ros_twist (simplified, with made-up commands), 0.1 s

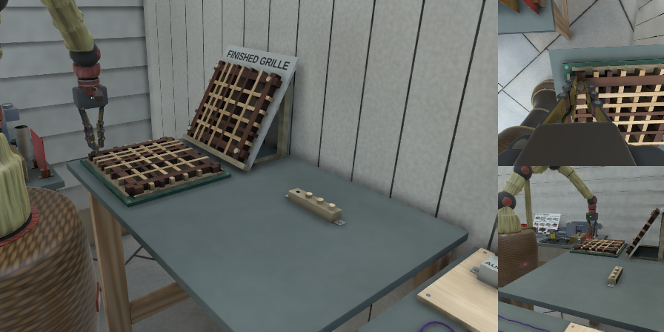R 189 650 927, 0 0 -100, 93 37 0, 15. Base. Camera 277 -703 1386, 28 88 -39, 96 -29 2

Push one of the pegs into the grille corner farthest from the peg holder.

twist: {linear: {x: 0.000, y: -0.004, z: 0.000}, angular: {x: 0.00, y: 0.00, z: 0.00}}
gripper: {position: 0.026}
cmd_vel: {linear: {x: 0.000, y: 0.000}, angular: {z: 0.00}}
